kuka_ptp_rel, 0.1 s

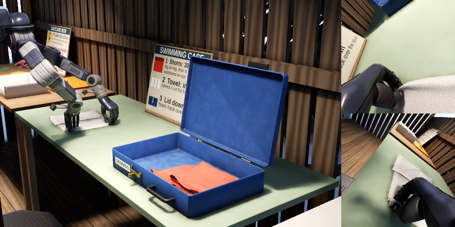R joints 87 65 -138 98 113 -31 -91, 288 -189 15, 3 14 -99, 22 97 14, 1, tips 17 45 120, 21 60 125, 4 60 125, -12 56 122, -27 58 109. L joints -21 62 -92 30 90 -34 -22, 502 -202 16, -3 6 -100, -37 93 7, 0, tips 17 -45 121, 21 -61 126, 4 -57 124, -13 -55 122, -27 -56 109. Torso joints 689. Base. Camera -515 -2232 716, 55 79 -28, 82 -58 -1

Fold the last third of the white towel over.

R: GRIP(0.0)
R: SET_ring({ring_x -0.1, ring_y -1.2, ring_z 0.2})
L: PTP_REL {A1 0.02, A2 0.01, A3 -0.03, A4 0.05, A5 -0.04, A6 0.01, A7 0.06}
L: SET_thumb({thumb_x 0.0, thumb_y -1.8, thumb_z -0.4})
